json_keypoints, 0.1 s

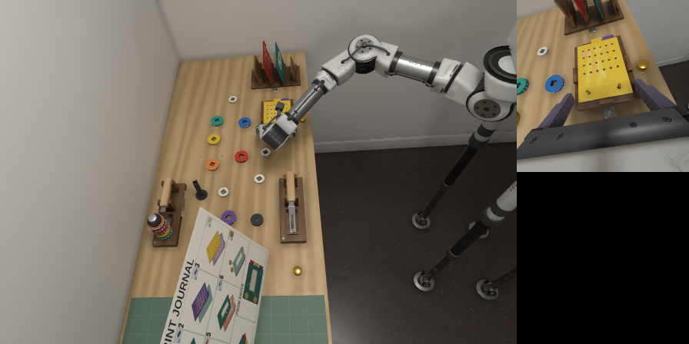R 846 -55 54, 15 -74 -66, -98 -19 -1, 110. Base. Camera 640 749 1008, 20 -52 -83, -97 -20 -12
{"arm": {"points": [828.2, 34.3, 132.7, 909.5, -42.5, 54.4, 781.8, -66.7, 53.6]}, "base": [0.0, 0.0, 0.000]}

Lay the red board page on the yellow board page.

{"arm": {"points": [826.8, 32.5, 148.2, 909.7, -43.8, 71.2, 782.0, -68.1, 67.5]}, "base": [0.0, -0.2, 0.000]}
